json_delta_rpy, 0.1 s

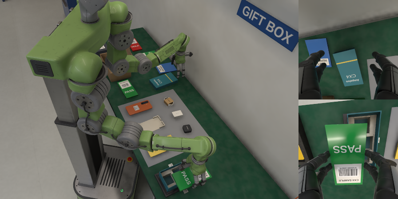R 533 -240 112, 0 -2 -100, -53 85 -2, 81, tips 18 -50 147, 18 47 147, -18 47 147, -18 -50 147. L 405 532 112, 1 10 -99, 38 -92 -9, 119, tips 18 68 147, 18 -68 147, -18 -67 147, -18 68 147. Base. Camera 356 -749 1133, -7 68 -73, 99 16 5

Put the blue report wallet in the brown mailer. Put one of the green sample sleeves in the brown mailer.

{"right": {"position": {"x": -1.3, "y": 2.4, "z": 0.4}, "rotation": {"roll": 0.0, "pitch": 0.0, "yaw": 0.8}, "grip": 0.53}, "left": {"position": {"x": -13.9, "y": 21.1, "z": -2.4}, "rotation": {"roll": -1.3, "pitch": 0.0, "yaw": 1.1}}}
